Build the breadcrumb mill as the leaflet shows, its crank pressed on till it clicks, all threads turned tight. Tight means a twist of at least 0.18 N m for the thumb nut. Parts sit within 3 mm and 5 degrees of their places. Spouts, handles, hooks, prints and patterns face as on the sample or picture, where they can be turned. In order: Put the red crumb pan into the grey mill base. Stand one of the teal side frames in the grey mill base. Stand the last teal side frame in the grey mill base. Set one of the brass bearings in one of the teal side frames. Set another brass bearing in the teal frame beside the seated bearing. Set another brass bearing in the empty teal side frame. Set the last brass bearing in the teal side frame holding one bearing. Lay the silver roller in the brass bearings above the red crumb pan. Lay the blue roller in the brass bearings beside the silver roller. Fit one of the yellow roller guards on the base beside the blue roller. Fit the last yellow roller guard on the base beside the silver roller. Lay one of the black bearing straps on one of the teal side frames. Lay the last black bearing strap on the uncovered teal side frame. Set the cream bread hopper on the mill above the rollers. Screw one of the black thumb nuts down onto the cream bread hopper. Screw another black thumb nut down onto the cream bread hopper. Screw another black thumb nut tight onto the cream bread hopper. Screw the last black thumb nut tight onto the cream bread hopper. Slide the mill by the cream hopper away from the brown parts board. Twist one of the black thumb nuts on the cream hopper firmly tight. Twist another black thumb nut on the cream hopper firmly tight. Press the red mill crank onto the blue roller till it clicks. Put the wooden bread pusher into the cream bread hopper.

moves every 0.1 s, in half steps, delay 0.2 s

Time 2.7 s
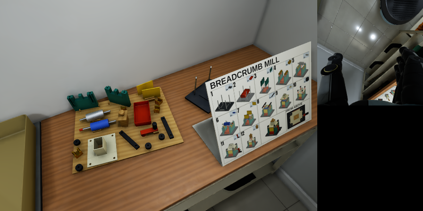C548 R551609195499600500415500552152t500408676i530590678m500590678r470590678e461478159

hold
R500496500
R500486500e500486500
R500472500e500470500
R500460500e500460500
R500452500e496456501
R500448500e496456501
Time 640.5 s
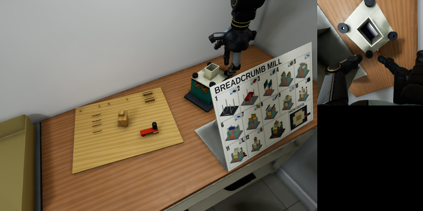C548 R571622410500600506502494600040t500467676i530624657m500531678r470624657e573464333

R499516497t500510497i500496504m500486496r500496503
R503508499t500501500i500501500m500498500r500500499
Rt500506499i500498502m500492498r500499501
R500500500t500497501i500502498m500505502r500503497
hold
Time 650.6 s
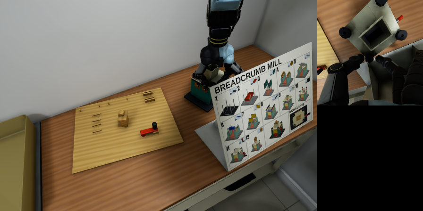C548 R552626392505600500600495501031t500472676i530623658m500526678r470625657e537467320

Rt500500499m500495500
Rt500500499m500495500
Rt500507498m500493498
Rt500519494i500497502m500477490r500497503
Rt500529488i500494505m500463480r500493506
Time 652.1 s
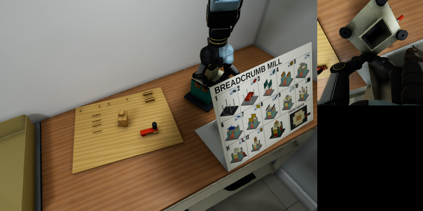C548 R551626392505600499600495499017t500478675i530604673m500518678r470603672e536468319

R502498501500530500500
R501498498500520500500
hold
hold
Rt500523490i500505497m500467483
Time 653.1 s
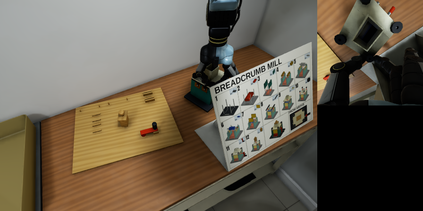C548 R551626392505600499597495477019t500477676i530604673m500519678r470599675e533469319

Rt500498499i500504498m500503499r500505497
Rt500493500i500509494m500508500r500511493
Rt500492500i500511493m500508500r500515491
Rt500495500i500515489m500505500r500515490
Rt500499500i500514489r500513490
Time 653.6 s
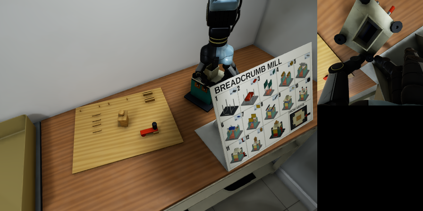C548 R552626392505600498597495477026t500474676i530605672m500523678r470603673e533469319

Ri500512490r500507494
Rr500509492
Rr500508493
R502498501i500502498
R502490501
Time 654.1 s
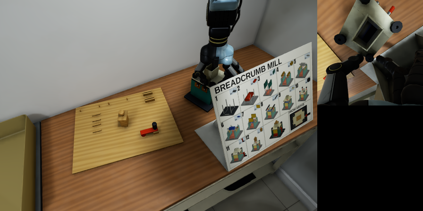C548 R551626392505600498597495477035t500469676i530623659m500528678r470617663e533469319

R498480499r500505496
R492468494500494500500
R480462487500488500500r500503497
R459470473500474500500
R438486457500460500500
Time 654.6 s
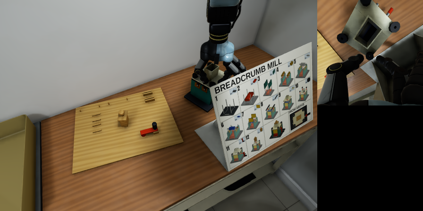C548 R551622392505600499598495479035t500469676i530624657m500528678r470624658e534467316

R419498447500446500500
R408506440500440500500
R403512438500438500500
R399514442500436500500
R392514452500436500500
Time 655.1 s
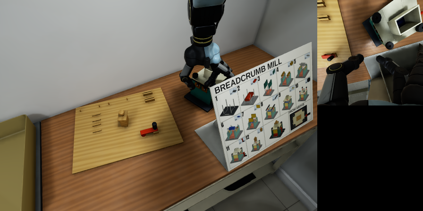C548 R533619380505600501598495518035t500470676i530625657m500528678r470625657e533460306

R387514463499436502500
R380514475499438502500
R376512489499440502500
R372512498499442502500
R373512505499444502500
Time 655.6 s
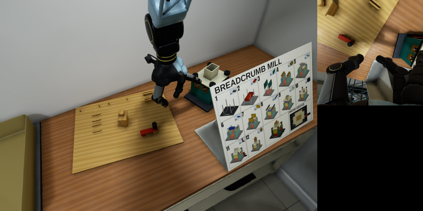C548 R500623369503600504566495575035t500470676i530625657m500528678r470625657e524463300

R377514507500446500500
R383512507500448500500
R398512508499454502500
R418512508501464503500
R443514505501476503500
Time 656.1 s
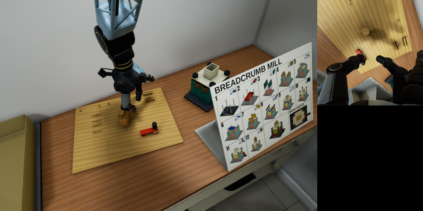C548 R470626370502600504524495597035t500470676i530625657m500528678r470625657e515472303

R464516502499484502500
R484516502499492502500
R497514503
hold
hold
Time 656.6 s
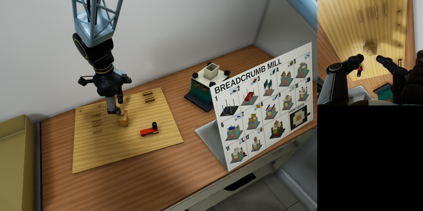C548 R455630371501600504502496600035t500470676i530625657m500528678r470625657e510480307

hold
hold
hold
hold
hold
hold
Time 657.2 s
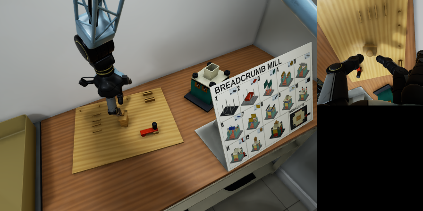C548 R455631371500600504502496600035t500470676i530625657m500528678r470625657e510480307

R502502501
hold
R500500500
hold
R500500500t500498500m500503500
R499510502500498500500t500497500m500504500
R498520504500496500500
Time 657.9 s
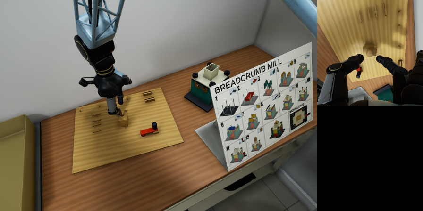C548 R455631371500600504502496600035t500470676i530625657m500528678r470625657e510480307

R498530504
R501534503502498501500
R502530501
R500518500
hold
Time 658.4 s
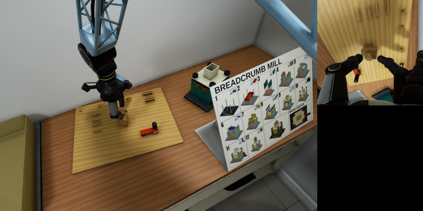C548 R455638372500600505500495600042t500467676i530625657m500532678r470625657e508484309

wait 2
Rt500503500m500497500
R500502500t500505500m500496500
Rm500496500
Rt500505500m500496500
Rt500505500m500496500
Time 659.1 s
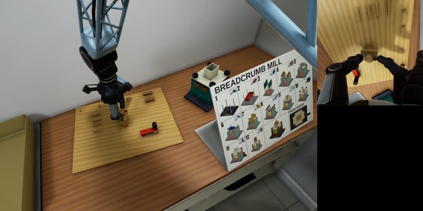C548 R455639372500600505500495600038t500469676i530625657m500530678r470625657e507485310

Rm500496500
Rt500504500m500496500
Rt500505500m500496500
Rm500496500
Rt500505500m500496500
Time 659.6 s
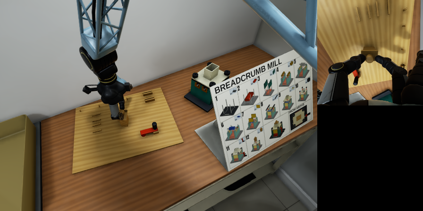C548 R455640372500600505500495600026t500475676i530625657m500524678r470625657e507485310

Rt500502499m500497499
Rt500507497i500495504m500489496r500495504
Rt500511495i500493506m500481492r500493506
Rt500513495i500493506m500479492r500493506
Rt500513495i500492506m500479492r500492506
Ri500492506r500492506
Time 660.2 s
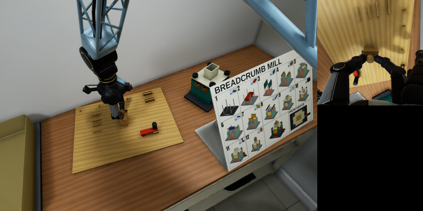C548 R455640372500600505500495600019t500479675i530621660m500521677r470621660e507485310

Ri500492506r500492506
Ri500492505r500492505
Ri500492505r500492505
Ri500492505r500492505
Ri500492505r500492505
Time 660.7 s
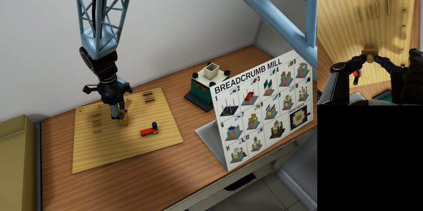C548 R455640372500600505500495600018t500479675i530610668m500520677r470610668e507485310

R500496500i500492504r500492504
R498486499
R487482494
R472486490i500497501r500497501
R457494488
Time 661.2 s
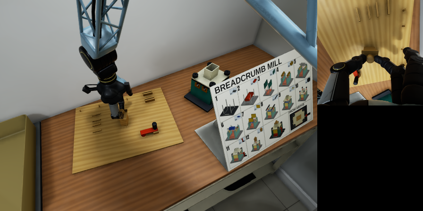C548 R455639372500600505500495600018t500479675i530598675m500520677r470598675e508485309

R452498490
R455500487
R461504489
R473508492
R486510496
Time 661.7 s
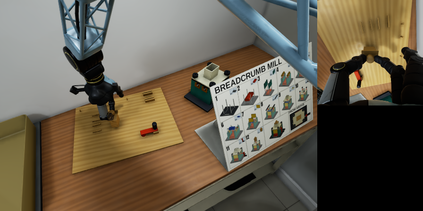C548 R444637368500600505500495600018t500479675i530595676m500520677r470595676e503487306

R496508498
hold
R500500500
hold
hold
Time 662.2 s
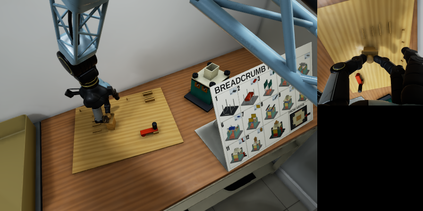C548 R440639367500600505500495600016t500479675i530595676m500519677r470595676e501490305

R500500500
R500502500
R500506500
R500500500
R502498501
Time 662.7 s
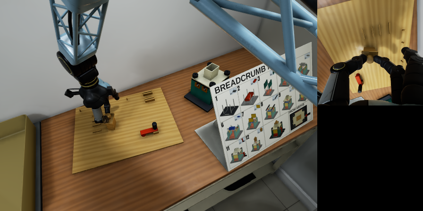C548 R440639367500600505500495600016t500479675i530595676m500519677r470595676e501490306

hold
hold
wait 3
R500504500
R500506500
hold
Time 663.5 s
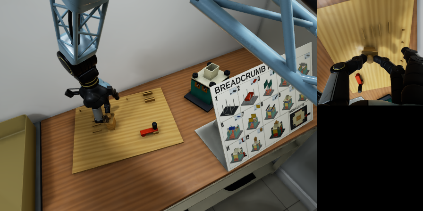C548 R440639368500600505500495600016t500479675i530595676m500519677r470595676e501490306

hold
R500500500
hold
hold
hold
R500500500
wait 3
Rt500509497m500487495
R503504499t500503499m500496499
R503506499t500499500m500501500
hold
Rt500499500
Rt500499500m500500499
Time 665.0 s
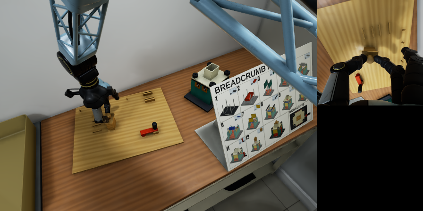C548 R440639367500600505500495600018t500479675i530595676m500520677r470595676e501490306

Rt500496500m500502500
Rt500491500i500511494m500507500r500511494
Rt500490501i500517491m500508501r500517491
Rt500494501i500517490m500506501r500517490
Ri500516490r500516490
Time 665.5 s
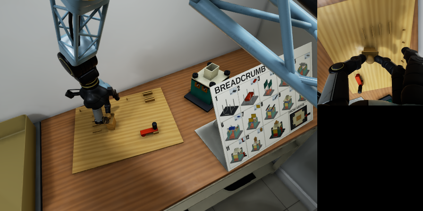C548 R440640367500600505500495600025t500475675i530597675m500523677r470597675e501491306

Ri500513490r500514490
Ri500511492r500511492
hold
Ri500504497
Rr500502498
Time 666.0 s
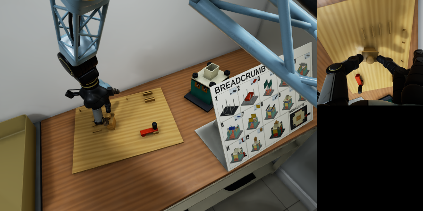C548 R440640367500600505500495600037t500469676i530621660m500529678r470622660e501491306

R502496501
R502488501
R503478499
R511468496499498497500
R525464489500494491500
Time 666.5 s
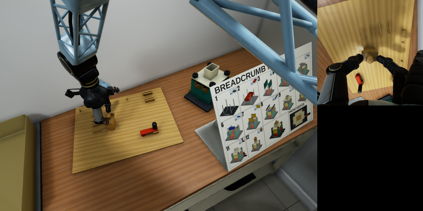C548 R441638368500600505500495600037t500469676i530624658m500529678r470625657e501489305

R550476481500488480500
R575490470501482472500
R595508463504478467500
R604516458505478463500
R594518461505480465500
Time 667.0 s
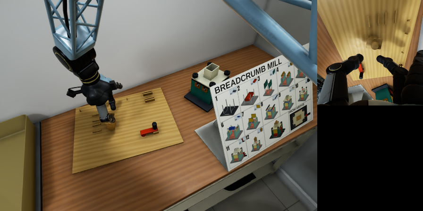C548 R451632363512599506491495599037t500469676i530624658m500529678r470625657e502484300

R577520469504484471500
R555522479504488480500
R536520488504492486500
R516518494501496492500
R505514498
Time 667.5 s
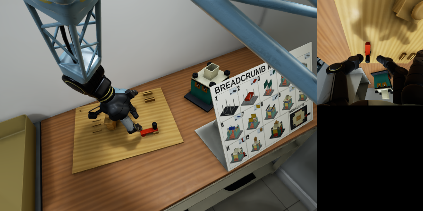C548 R474637355535593514474496596037t500469676i530624658m500529678r470625657e497483289

R502508501
hold
R501500498
hold
hold
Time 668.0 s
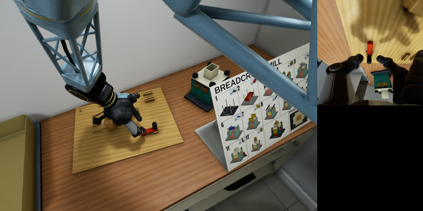C548 R476640354538591515472496596037t500469676i530624658m500529678r470625657e495486288

R500502500
R499508502
R498520504
R500536504501500498500
R500548504
R499548502
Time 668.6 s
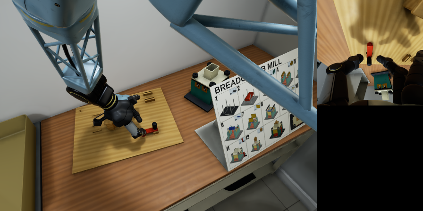C548 R476644354538591515472496596037t500469676i530624658m500529678r470625657e493489289

R500538500
R501526498
R500516500
hold
hold
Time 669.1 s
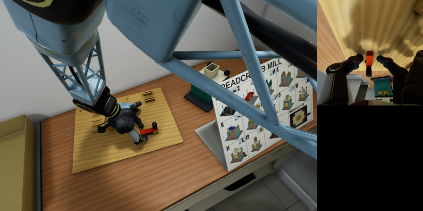C548 R476653355539591515472496596037t500469676i530624658m500529678r470625657e490496290

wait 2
Rt500502500m500498500
Rt500505500m500495500
R500500500t500505500
Rt500505500m500495500
Rt500505500m500495500
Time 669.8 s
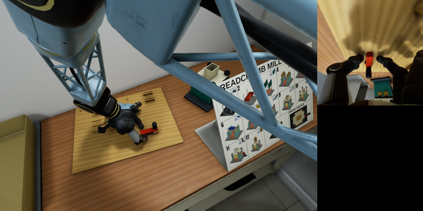C548 R476653355539591515472496596032t500471676i530624658m500526678r470625657e489496291

Rt500505500m500495500
Rt500505500m500495500
Rt500505500m500495500
Rt500502500m500495500
Rt500510496i500499501m500484493r500497503
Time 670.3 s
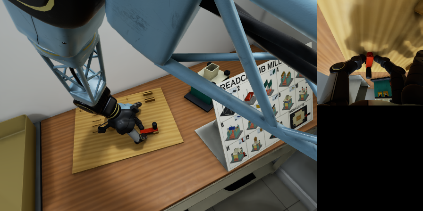C548 R476654355539591515472496596020t500477676i530624658m500520678r470625657e489496291

Rt500521491i500496504m500468484r500493506
Rt500529485i500492507m500458474
Ri500491507m500459476r500492506
Rt500529486i500492506m500458476r500492506
R500502500i500492506r500492506
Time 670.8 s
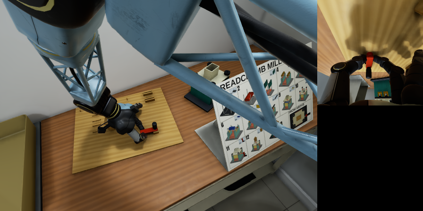C548 R476654355539591515472496596014t500480675i530619662m500517677r470619662e489496291

Ri500492505r500492505
Ri500492505r500492505
Ri500495503r500492505
Ri500494503m500458475r500492505
R502498501i500494503r500492504
